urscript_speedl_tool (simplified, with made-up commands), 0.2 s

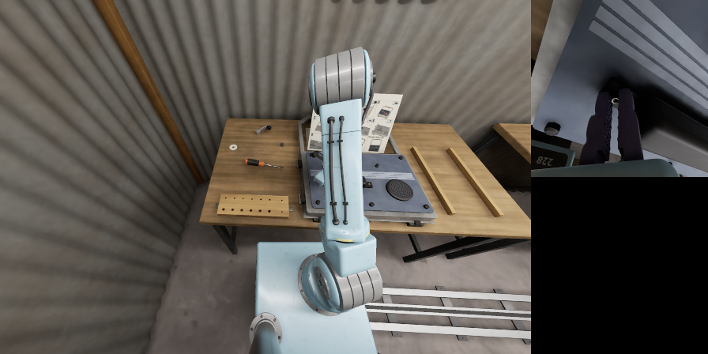R 259 646 434, 0 100 -1, 71 0 70, 8. Base. Head 0 55. Camera 740, 0 82 57, 100 0 0

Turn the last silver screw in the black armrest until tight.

speedl(in_tool([-0.007, -0.001, 0.000, 0.02, -0.03, 2.24]), a=5)
rq_move(255)
set_base([0.000, 0.000, 0.00])
set_head([0.00, 0.00])
